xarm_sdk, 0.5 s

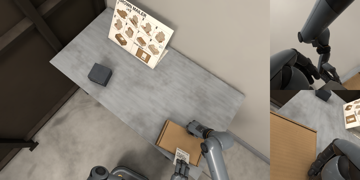R 650 -129 896, -6 -13 -99, 42 90 -14, 0, tips 16 38 122, 24 49 123, 6 50 124, -13 51 121. L 466 -124 963, 77 1 -64, -64 0 -77, 23, tips 17 -27 123, 25 -66 124, 6 -66 124, -14 -66 121. Base. Camera 461 142 1827, 29 12 -95, 43 -90 1
right.set_servo_cartesian([650.4, -128.9, 896.1, -171.9, 0.2, 155.2])
right.set_gripper_position(0)
right.move_thumb(15.6, 38.4, 122.4)
right.move_index(23.7, 48.9, 123.3)
right.move_middle(5.6, 49.8, 123.7)
right.move_ring(-13.0, 51.4, 120.8)
left.set_servo_cartesian([466.3, -123.7, 963.4, -129.6, 0.4, -89.6])
left.set_gripper_position(203)
left.move_thumb(17.2, -26.5, 123.4)
left.move_index(25.2, -65.9, 124.2)
left.move_middle(5.6, -66.0, 124.1)
left.move_ring(-14.3, -66.2, 120.9)
base.move(0.0, 0.0, 0.0)

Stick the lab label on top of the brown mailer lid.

right.set_servo_cartesian([648.5, -133.3, 909.8, -171.7, 0.0, 155.2])
right.move_thumb(15.6, 40.4, 121.3)
right.move_index(23.7, 50.9, 124.2)
right.move_middle(5.6, 49.6, 123.7)
right.move_ring(-13.4, 51.0, 120.7)
left.set_servo_cartesian([469.4, -123.9, 967.8, -129.0, 0.2, -89.6])
left.set_gripper_position(165)
left.move_thumb(17.3, -26.3, 123.3)
left.move_index(25.1, -61.8, 124.2)
left.move_middle(5.6, -60.2, 124.1)
left.move_ring(-14.1, -58.6, 120.9)
base.move(-0.1, 0.0, 0.0)
